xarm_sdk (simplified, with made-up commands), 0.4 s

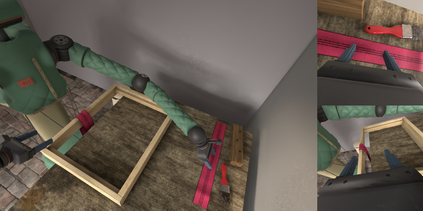R 548 -167 264, -19 90 -40, 98 21 0, 80. L 1170 352 28, 60 12 -79, 20 -98 0, 80. Camera 1128 -186 890, -37 57 -73, 79 61 7
right.set_servo_cartesian([548.5, -167.3, 264.3, 180.0, -66.3, 102.1])
right.set_gripper_position(620)
left.set_servo_cartesian([1170.2, 351.6, 28.2, -179.9, -37.8, 11.5])
left.set_gripper_position(619)

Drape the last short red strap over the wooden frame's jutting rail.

right.set_servo_cartesian([546.9, -167.7, 265.1, 179.9, -66.3, 102.2])
left.set_servo_cartesian([1174.3, 352.5, 9.8, -179.9, -37.9, 11.5])
